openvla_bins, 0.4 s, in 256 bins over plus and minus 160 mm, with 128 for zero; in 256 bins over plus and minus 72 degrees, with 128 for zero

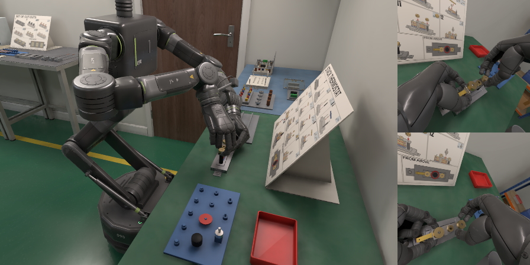R 73 48 769, -1 86 51, 46 45 -76, 23, tips 15 27 125, 24 66 125, 6 66 125, -10 40 66, -21 39 60. L 93 49 834, -55 75 -37, -78 -31 54, 6, tips 15 -32 124, 16 -60 125, 7 -44 65, -10 -42 57, -21 -41 52. Base. Camera 491, 1 -87 -50

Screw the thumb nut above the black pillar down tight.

127 128 128 129 62 90 63 128 128 128 128 128 128 128 128 128 128 128 128 128 128 128 128 128 128 128 128 128 0 128 128 128 128 128 128 128 128 128 128 128 128 128 128 128 128 128 128
